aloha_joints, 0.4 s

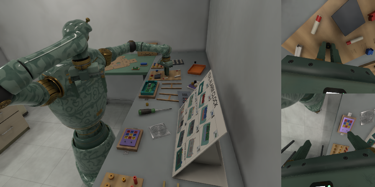R joints 147 49 -91 127 -90 121 -86, 346 -182 1081, -1 0 -100, 82 57 -1, 110. L joints 82 85 -75 85 119 -100 86, 450 580 822, -1 1 -100, -81 58 2, 15. Torso joints 205. Base. Camera 820 -619 1404, -41 75 -51, 91 40 -12
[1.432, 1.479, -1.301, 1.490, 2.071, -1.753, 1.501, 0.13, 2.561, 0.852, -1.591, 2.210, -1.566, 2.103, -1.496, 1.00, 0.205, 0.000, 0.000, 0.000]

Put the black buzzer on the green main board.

[1.492, 1.507, -1.249, 1.599, 2.150, -1.909, 1.645, 0.09, 2.561, 0.853, -1.591, 2.210, -1.566, 2.103, -1.497, 1.00, 0.205, 0.000, 0.000, 0.000]
